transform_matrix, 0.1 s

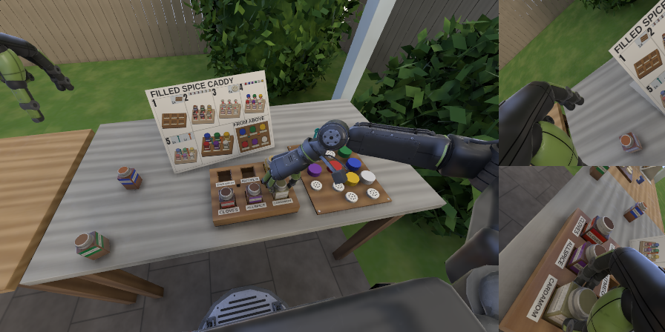R 405 -171 77, 8 1 -100, 3 100 1, 38, tips 15 19 124, 23 72 125, 6 72 125, -10 43 56, -22 42 51. L 507 303 370, 0 0 -100, -100 0 0, 96, tips 15 10 124, 24 -102 125, 6 -104 125, -10 -41 67, -22 -39 61. Base. Head -11 50. Camera 99 -15 571, 63 -12 -77, -19 -98 0
right matrix: -0.997 0.028 0.075 0.405 0.028 1.000 0.005 -0.171 -0.075 0.008 -0.997 0.077; gripper: 0.038; thumb: 0.015 0.019 0.124; index: 0.023 0.072 0.125; middle: 0.006 0.072 0.125; ring: -0.010 0.043 0.056; little: -0.022 0.042 0.051
left matrix: 0.001 -1.000 -0.002 0.507 -1.000 -0.001 -0.001 0.303 0.001 0.002 -1.000 0.370; gripper: 0.096; thumb: 0.015 0.010 0.124; index: 0.024 -0.102 0.125; middle: 0.006 -0.104 0.125; ring: -0.010 -0.041 0.067; little: -0.022 -0.039 0.061
base: 0.000 0.000 0.000
head: -0.190 0.873

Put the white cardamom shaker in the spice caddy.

right matrix: -0.997 0.028 0.075 0.405 0.028 1.000 0.005 -0.171 -0.075 0.007 -0.997 0.078; gripper: 0.039; thumb: 0.015 0.017 0.124; index: 0.023 0.074 0.125; middle: 0.006 0.074 0.125; little: -0.021 0.041 0.052
left matrix: -0.008 -1.000 -0.003 0.516 -1.000 0.008 -0.002 0.306 0.002 0.003 -1.000 0.338; gripper: 0.075; thumb: 0.015 -0.003 0.125; index: 0.024 -0.089 0.125; middle: 0.006 -0.092 0.125; ring: -0.011 -0.041 0.067; little: -0.021 -0.039 0.060
head: -0.187 0.873
